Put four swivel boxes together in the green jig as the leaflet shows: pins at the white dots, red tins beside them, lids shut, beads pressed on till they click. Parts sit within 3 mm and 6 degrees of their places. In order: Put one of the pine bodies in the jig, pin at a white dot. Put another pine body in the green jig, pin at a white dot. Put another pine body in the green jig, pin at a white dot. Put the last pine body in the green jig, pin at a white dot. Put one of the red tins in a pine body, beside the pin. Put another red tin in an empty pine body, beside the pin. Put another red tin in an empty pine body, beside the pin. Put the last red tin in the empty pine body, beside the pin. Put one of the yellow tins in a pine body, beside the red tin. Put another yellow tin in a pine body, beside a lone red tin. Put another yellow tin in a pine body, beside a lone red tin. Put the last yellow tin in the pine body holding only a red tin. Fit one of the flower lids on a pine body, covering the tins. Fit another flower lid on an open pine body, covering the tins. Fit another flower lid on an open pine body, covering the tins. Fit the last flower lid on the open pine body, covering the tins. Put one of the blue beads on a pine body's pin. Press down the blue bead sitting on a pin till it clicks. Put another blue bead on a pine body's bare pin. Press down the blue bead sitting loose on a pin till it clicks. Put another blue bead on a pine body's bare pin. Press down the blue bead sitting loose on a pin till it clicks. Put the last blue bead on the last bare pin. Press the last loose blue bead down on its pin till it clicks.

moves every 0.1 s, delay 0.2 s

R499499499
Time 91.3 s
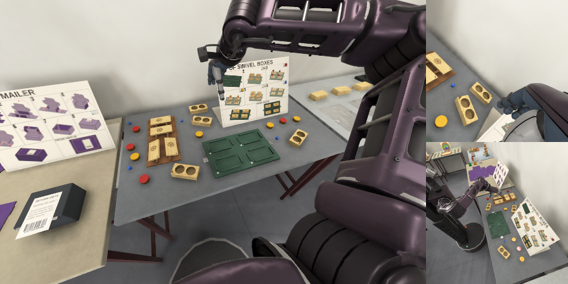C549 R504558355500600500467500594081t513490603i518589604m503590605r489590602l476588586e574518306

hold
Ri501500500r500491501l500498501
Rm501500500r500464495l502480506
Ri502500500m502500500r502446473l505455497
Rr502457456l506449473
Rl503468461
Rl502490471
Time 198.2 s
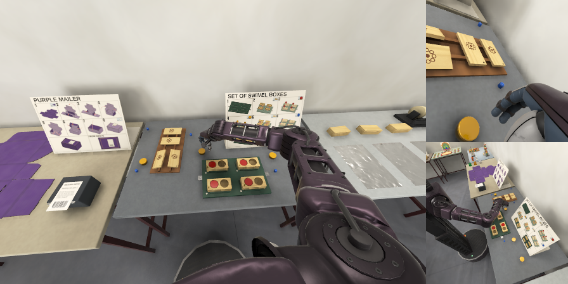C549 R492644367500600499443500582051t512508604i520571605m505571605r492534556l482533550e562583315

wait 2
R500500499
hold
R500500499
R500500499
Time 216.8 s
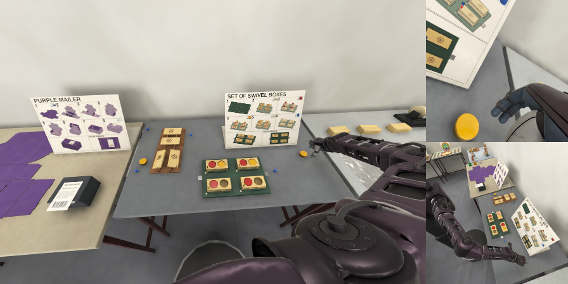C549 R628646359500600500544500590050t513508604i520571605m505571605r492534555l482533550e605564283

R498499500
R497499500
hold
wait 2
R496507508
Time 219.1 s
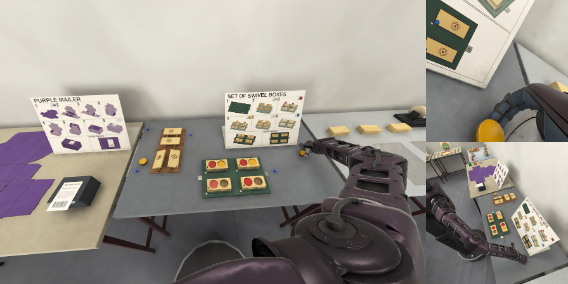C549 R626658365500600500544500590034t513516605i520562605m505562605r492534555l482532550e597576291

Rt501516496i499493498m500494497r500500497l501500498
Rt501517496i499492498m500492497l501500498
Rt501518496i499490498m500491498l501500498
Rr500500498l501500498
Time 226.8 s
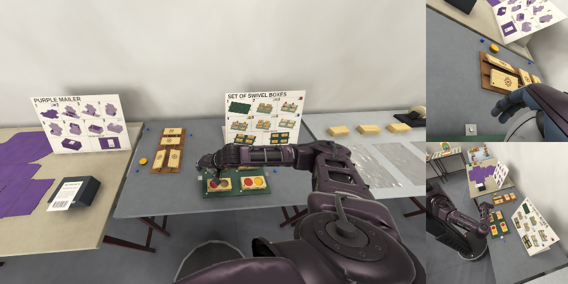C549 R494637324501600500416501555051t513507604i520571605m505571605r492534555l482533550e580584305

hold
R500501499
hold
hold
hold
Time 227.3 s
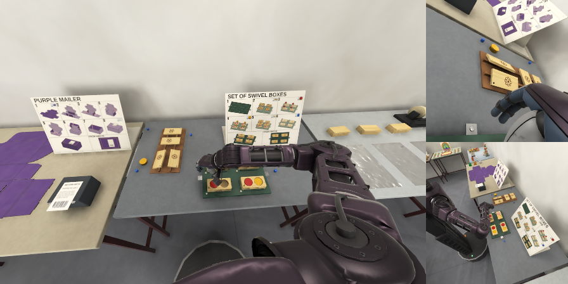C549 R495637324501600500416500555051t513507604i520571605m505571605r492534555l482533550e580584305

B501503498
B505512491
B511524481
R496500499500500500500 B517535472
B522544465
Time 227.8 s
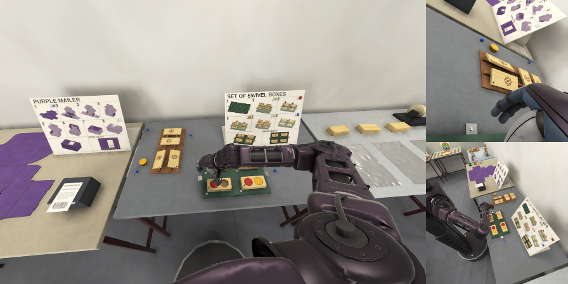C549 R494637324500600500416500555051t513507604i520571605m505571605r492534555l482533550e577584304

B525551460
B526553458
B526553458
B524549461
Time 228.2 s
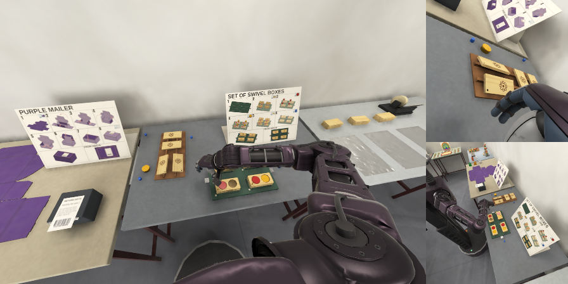C549 R494637324500600500416500555051t513507604i520571605m505571605r492534555l482533550e580584305

B521543466
B516534473
B510522482
B505511491
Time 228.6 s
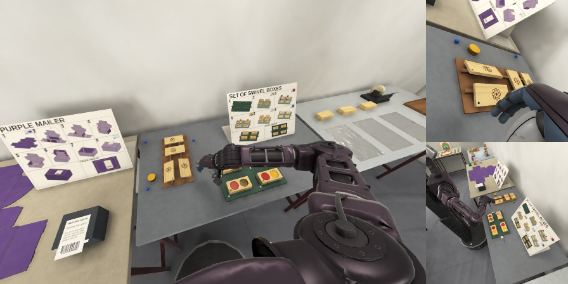C549 R495637324500600500416500555051t513507604i520571605m505571605r492534555l482533550e581584304

hold
hold
hold
hold
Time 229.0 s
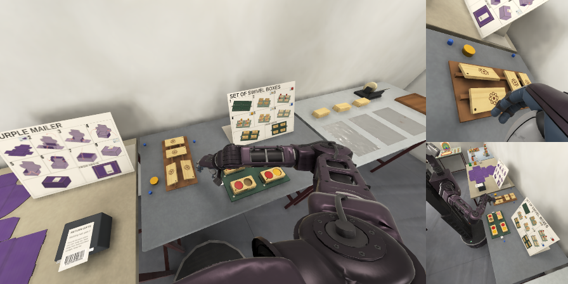C549 R495637324500600500416500555051t513507604i520571605m505571605r492534555l482533550e581584304

hold
hold
hold
R489500500500499500500
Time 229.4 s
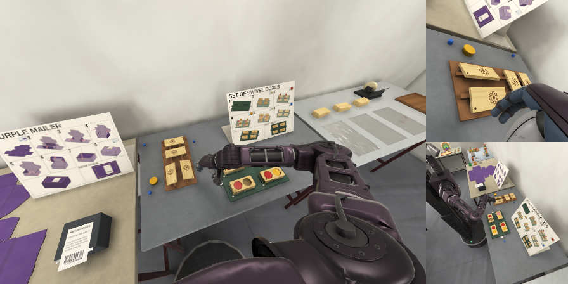C549 R495637324500600500416500555051t513507604i520571605m505571605r492534555l482533550e581584304

R477499500
R466499501500498500500
R458500502500497500500
R449500503500497500500
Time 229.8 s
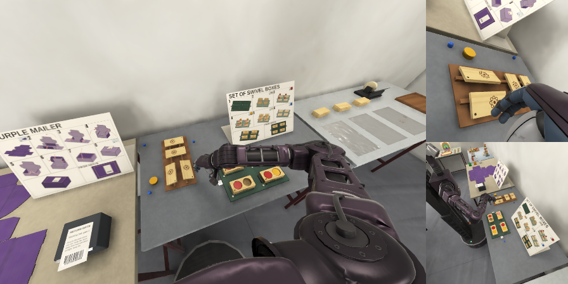C549 R488637324500600500416500554051t513507604i520571605m505571605r492534555l482533550e573587308

R442500503501496500500
R439499503501496500500e443506513
R440499502501496500500e443502510
R445501502501497500500e447501505
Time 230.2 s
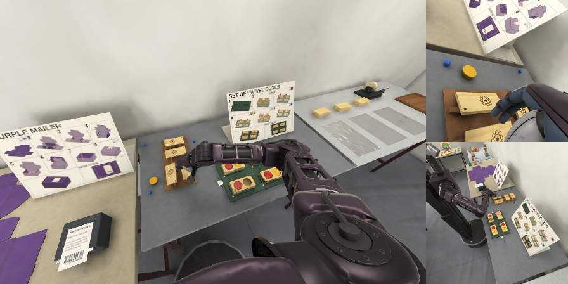C549 R466637326500600500413500549051t513508604i520571605m505571605r492534555l482533550e551592314

R451504502500497501500
R460509501500497501500
R469514501
R480517500501499500500
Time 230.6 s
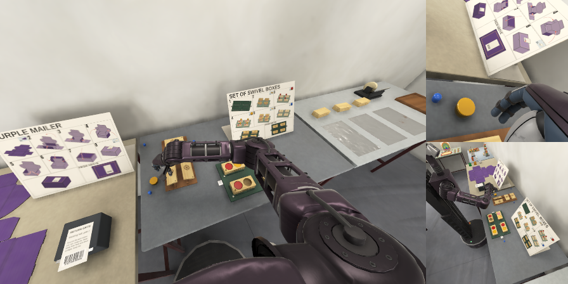C549 R445639327500600499411501545051t513508604i520571605m505571605r492534555l482533550e531592315

R490516500
R497510500
hold
R500501499
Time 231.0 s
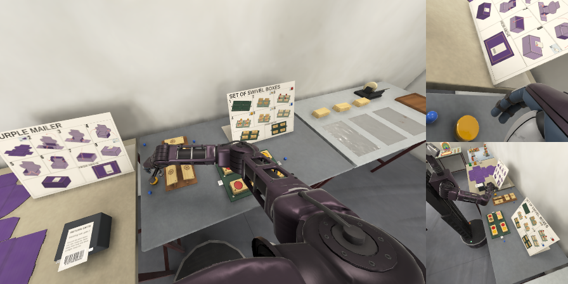C549 R437645328501600500410501543051t513508604i520571605m505571605r492534555l482533550e525595312

hold
R498501499
R491507497
R484515495500500501500
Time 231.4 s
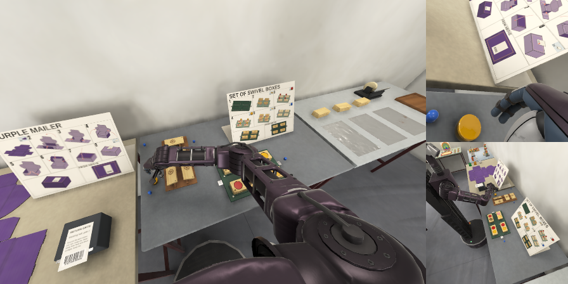C549 R437646328500600500410500543051t513508604i520571605m505571605r492534555l482533550e524595312

R484521495
R490522496
R496518498501500500500
R499514499
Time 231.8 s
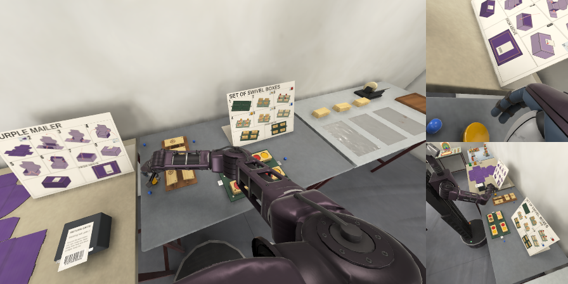C549 R432653326500600500410500543051t513508604i520571605m505571605r492534555l482533550e518598308

R500508499
hold
hold
Rt500507500i500494500m500494500
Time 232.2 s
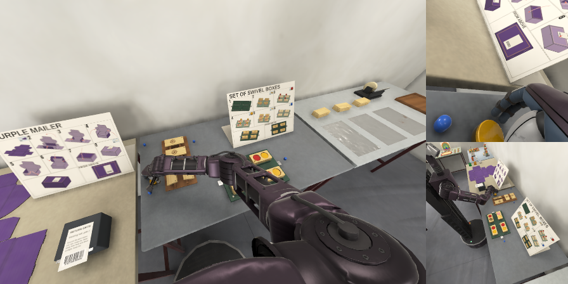C549 R431658326500600500410500543051t513508604i520571605m505571605r492534555l482533550e517600307

Rt500503500i500499500m500499500
Rt500509500i499497500m500497500r500500499l500500499
Rt500505500i500495500m500495500r499500500l500500501
Ri500495500m500495500
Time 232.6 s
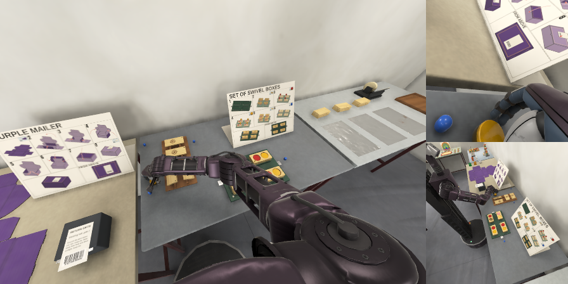C549 R431658326500600500410500543044t513512604i520568606m505569605r492534555l482533550e517600307

Rt500503500i500495500m500495500r500500501l500500501
Rt500499500i500499500m500499500
Rt500507499i500496499m500496499r500500499l500500499
Rt501514497i499493498m500494498r500500497l501500498
Rt501518496i499491498m500492497
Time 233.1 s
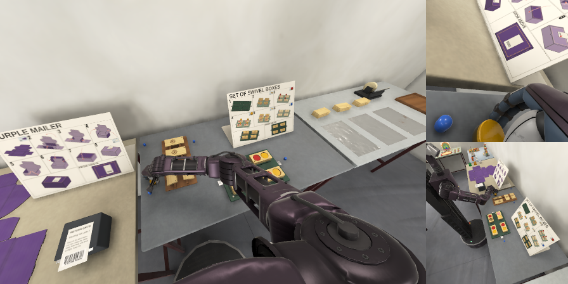C549 R431658326500600500410500543035t513516604i520563606m505563605r492533556l482533550e517600307

Rr500500497l501500498
Rt501517496i499491499m499491498l501500498
Rr500500498
Rr500500498l500500498
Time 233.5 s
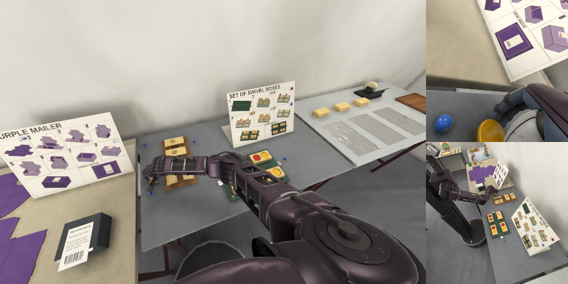C549 R431658326500600500410500543031t513518604i520561605m506562604r492533552l483533548e517600307

Rt502517496m500492498r500500498l500500498
R500497499
R500487499r500501498l500500498
R501475500
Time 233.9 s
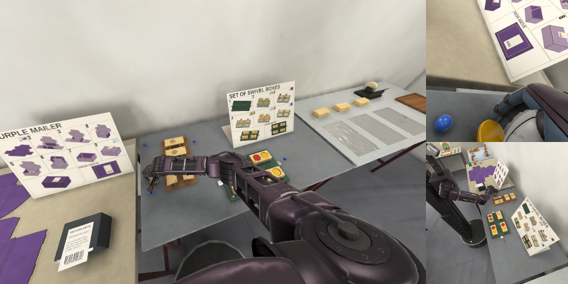C549 R431658326500600500410500543031t513518604i520561605m505561605r492533550l482533545e518600307

R507464500e512484515
R517459499
R536465498t501517496i499491498r500501499l500501499
R554475498
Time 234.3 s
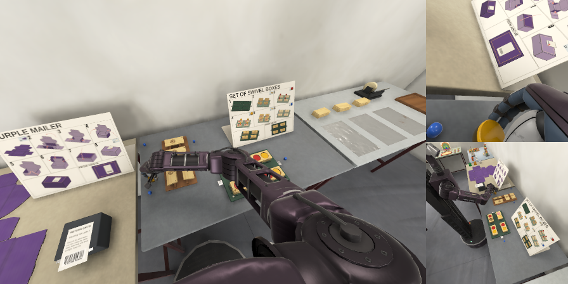C549 R433646326499600501410499543031t513518604i520561605m505561605r492534549l482533544e523594312

R566487497
R569496497
R568500497r499501499l500501500e567489494
R569501497
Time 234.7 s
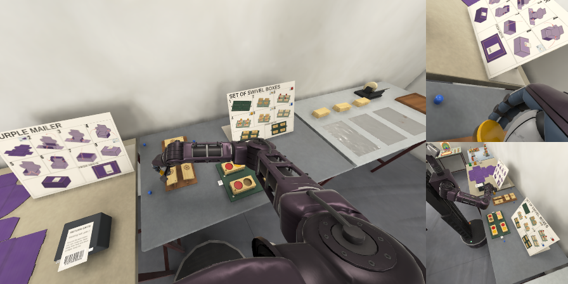C549 R456637326499600501410499543031t513518604i520561605m505561605r492535548l482534543e549592314

R569501497
R570500497
R569500496
R568500497
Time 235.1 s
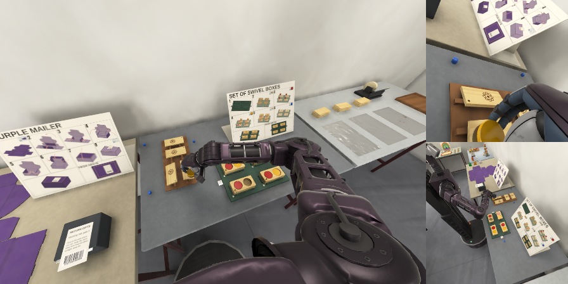C549 R485637325499600501410499543031t513518604i520561605m505561605r491536547l482535543e577585307

R569501497
R568501497499500499500
R563500498
R557501499
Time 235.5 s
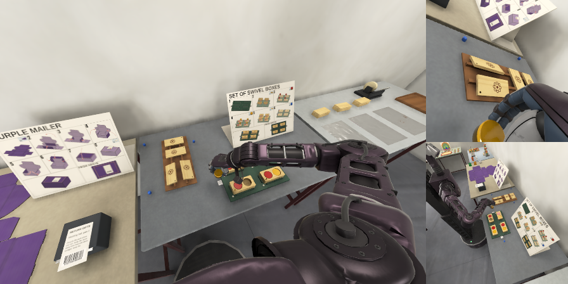C549 R515637324499600501410499543031t513518604i520561605m505561605r491536547l482535543e598571292

R548503499
R539506499
R529510499
R518512499
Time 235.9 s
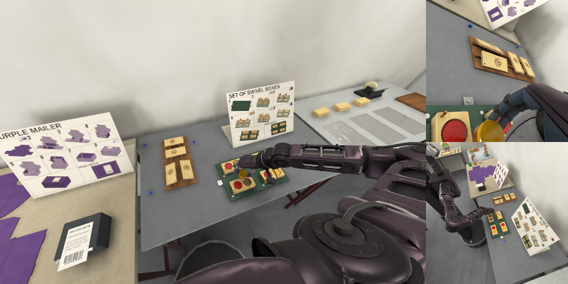C549 R540638323500600500410500543031t513518604i520561605m505561605r491536547l482535543e607560281

R508508499
hold
hold
hold
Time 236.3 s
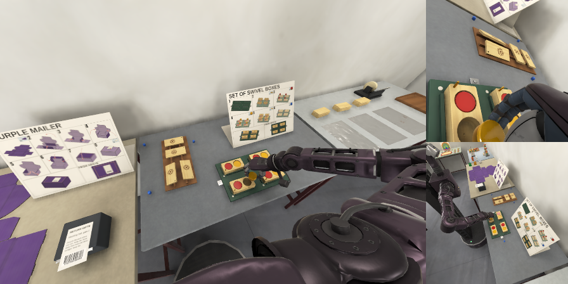C549 R545642323500600500410500543031t513518604i520561605m505561605r491536547l482535543e607559280

hold
R498500500
R497500500
hold
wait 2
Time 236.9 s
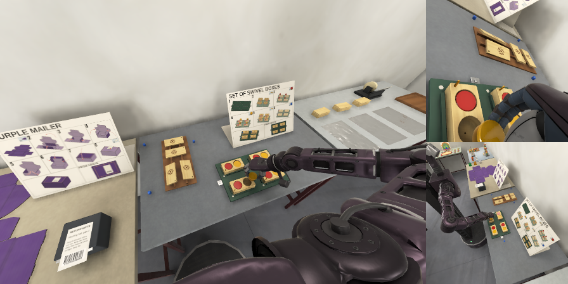C549 R545642323500600500410500543031t513518604i520561605m505561605r491536547l482535543e607560280

R492502497
R486506495
R487510495
R492513496
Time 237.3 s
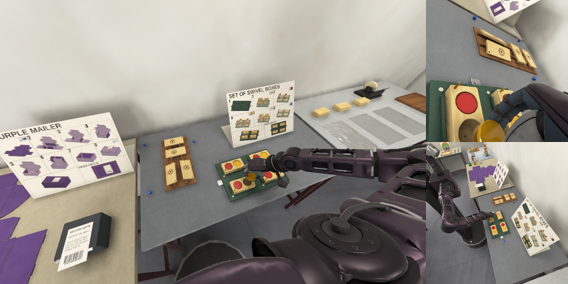C549 R541643322500600500410500543031t513518604i520561605m505561605r491536547l482535543e607561281

R495513498
R498512499
R499509499
R499507499t500513497i499493498m500494498
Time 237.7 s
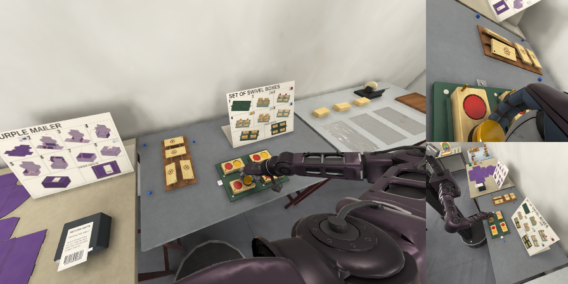C549 R540648321500600500410500543031t513518604i520561605m505561605r491536547l482535543e605565283

Rt500504500i500498500m500498500
R499501500t500499500i500501500m500501500
Rt500497500i500503500m500503500
Rt500495500i500505500m500505500
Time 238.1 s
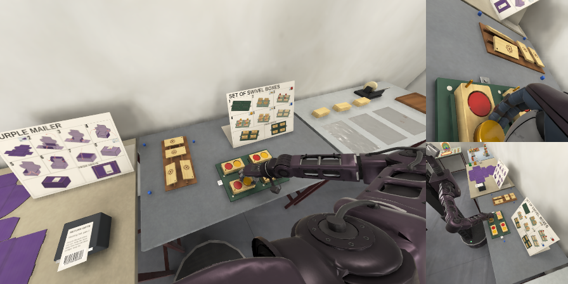C549 R540650321500600500410500543033t512517605i520562605m505562605r491536547l482535543e605566284

Rt500493500i500508500m500507500r500500503l500500501
Rt501493500i500508500m500507500r500499503l501499505
Rt501494500m501506500r500498506l500499504
Rt500498500i500501500m501504500r500499503l500499502
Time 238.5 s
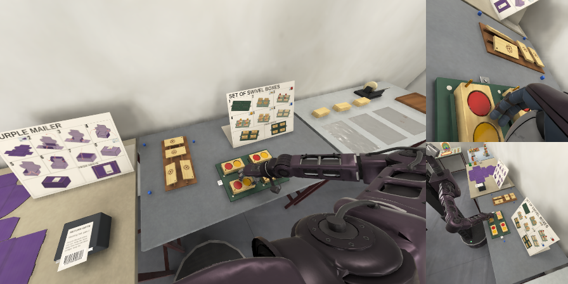C549 R540650321500600500410500543046t512510604i520569605m505568605r491535549l482534545e605566284

Rt500501500i500498500r500501503l500500501
Rr500500502l500500501
Rm500499500r500499503l501499503
Rt500508500i500497500m500497500r500499501
R499498499t501514498i500494499m499493499r500500498l501500499
R498489499t501519497i499491499m499491499
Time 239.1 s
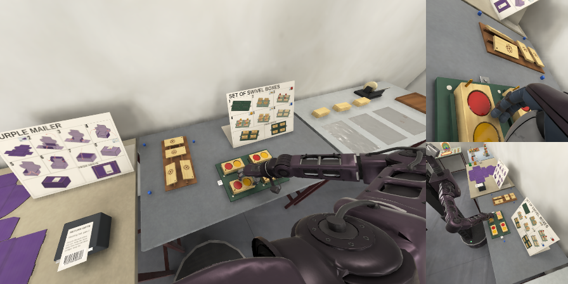C549 R540650321500600500410500543047t513510605i520569605m506571605r491534555l482533549e605566284

R496478501500499499500t501512498i499494499
R486471505500497499500t500500501i500501500m500499500r501500500l501500500
R473472509499494498500t499485502i501510501m500508501r500500502l500500501
R459481515499490497500t499478502i501514501m501513501e482513527
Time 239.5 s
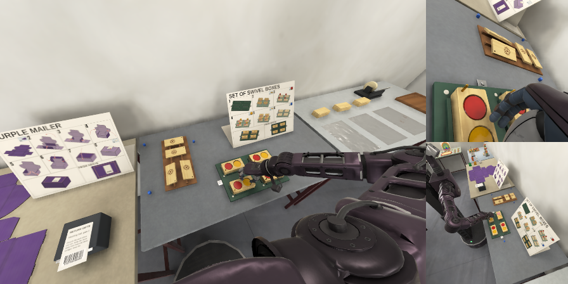C549 R538642322501600500409501542024t514526603i519561604m505563604r492534553l482533548e605563283

R448490521499488496500t499481501i500511501l500500502e470520540
R443496523498487495500i500506500m500506500r500500501
R442498522499486495500r500500501
R441499519500486496500
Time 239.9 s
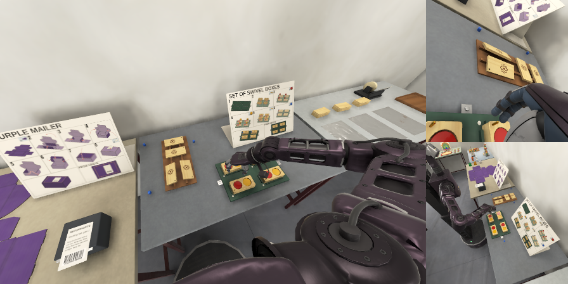C549 R521637329506600499404506529057t513505605i520575606m506575605r491534555l482533549e594570298

R441500517500486496500
R439499514500486495500
R439499510500486495500
R439499505501486496500
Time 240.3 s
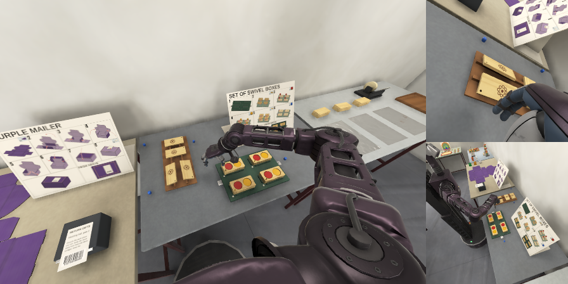C549 R497637337513599499401513508061t512502605i520576605m505576605r492534555l482533550e570577314

R440500501501486496500
R444501498501487496500e438499510
R449503496501489496500
R458506496502491497500
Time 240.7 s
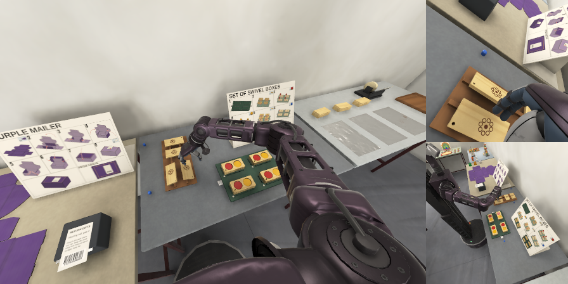C549 R469637339520598502403520485061t512502605i520576605m505576605r492534555l482533550e543579321

R467510496502493498500
R478514497501495499500
R487515497501497500500
R494510498
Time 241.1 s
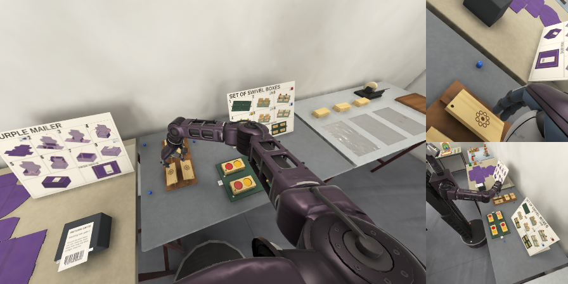C549 R456641339523597505406524475061t512502605i520576605m505576605r492534555l482533550e526581319

R499503499501500500500
hold
hold
hold
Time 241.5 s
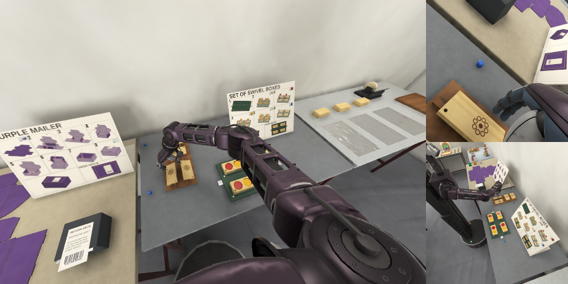C549 R453644338523597507407524474061t512502605i520576605m505576605r492534555l482533550e524582318

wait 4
R496507490
R492516483
R492521484
R495522491500501500500
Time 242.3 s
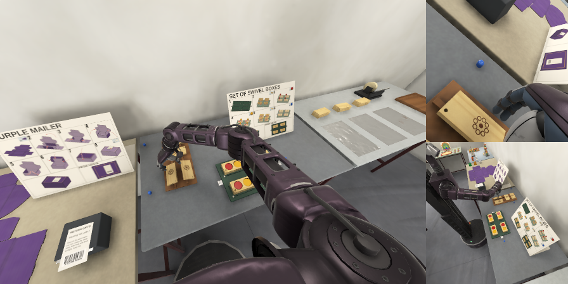C549 R452647336523597507407524474061t512502605i520576605m505576605r492534555l482533550e523584317

R498519496
R499515498
R500508499
hold
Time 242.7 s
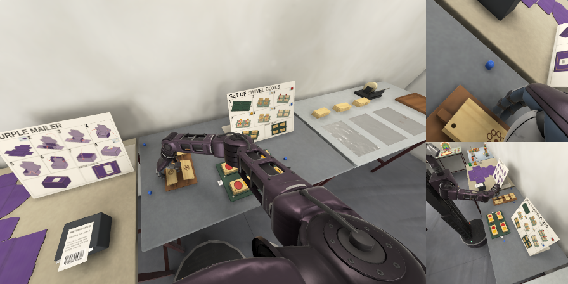C549 R451655333523597506406524475061t512502605i520576605m505576605r492534555l482533550e520589315

R500501499
Rt500504500i500495500m500495500
Rt500509500
Ri500495500m500495500
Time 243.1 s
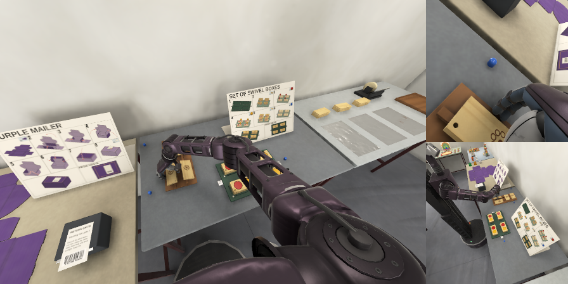C549 R450656333523597506406524475059t512503605i520575605m505575605r492534555l482533550e520589315

Rt500503500i500495500m500495500
Ri500498500m500498500
Rt501509499i500495500m500495499r500500499l500500499
Rt501519498i499492500m500492499r500500497l500500498
Rt501521497i499491500m500491499
Rt501522496i499488499m500488498l501500498
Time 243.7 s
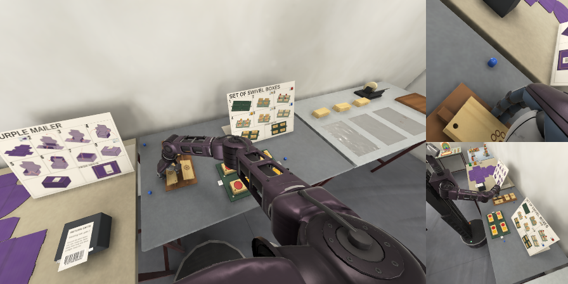C549 R451656333523597506406524475049t513509605i520570605m505570605r492534555l482533549e520589315

R500500499r500500498l501501498
Rr500500498
Rr500500498l500500498
hold
R500498499r500500498l500500498
R500488499
